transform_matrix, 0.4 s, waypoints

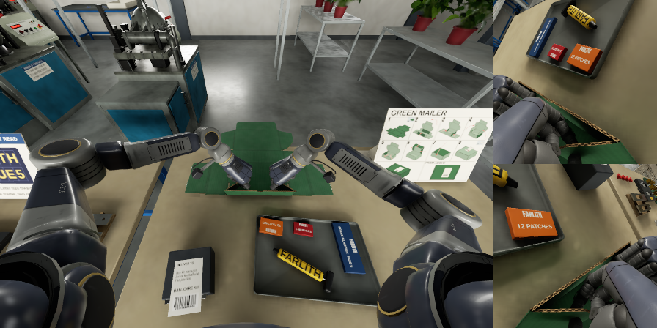R 457 -127 833, 21 -1 -98, -43 90 -10, 0, tips 15 36 106, 20 52 108, 6 45 63, -10 43 56, -22 42 51. L 461 25 833, 21 -1 -98, 50 86 9, 0, tips 15 -36 106, 19 -52 108, 7 -45 63, -10 -43 56, -22 -41 51. Base. Head 0 50. Camera 111 -1 1377, 64 0 -77, 0 -100 0
right matrix: -0.879 -0.428 0.210 0.457 -0.440 0.898 -0.011 -0.127 -0.183 -0.102 -0.978 0.833; gripper: 0.000; thumb: 0.015 0.036 0.106; index: 0.020 0.052 0.108; middle: 0.006 0.045 0.063; ring: -0.010 0.043 0.056; little: -0.022 0.042 0.051
left matrix: -0.844 0.496 0.205 0.461 0.504 0.864 -0.013 0.025 -0.184 0.092 -0.979 0.833; gripper: 0.000; thumb: 0.015 -0.036 0.106; index: 0.019 -0.052 0.108; middle: 0.007 -0.045 0.063; ring: -0.010 -0.043 0.056; little: -0.022 -0.041 0.051
base: 0.000 0.000 0.000
head: 0.001 0.872

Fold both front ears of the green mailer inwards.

right matrix: -0.889 -0.406 0.209 0.447 -0.417 0.909 -0.010 -0.111 -0.186 -0.096 -0.978 0.832; thumb: 0.020 0.043 0.103; index: 0.020 0.047 0.105; middle: 0.006 0.044 0.064; little: -0.021 0.041 0.052
left matrix: -0.839 0.506 0.200 0.448 0.514 0.858 -0.014 0.042 -0.179 0.091 -0.980 0.832; thumb: 0.020 -0.043 0.104; index: 0.020 -0.046 0.105; ring: -0.010 -0.044 0.055; little: -0.021 -0.041 0.051
base: 0.000 0.000 0.001
head: 0.002 0.871
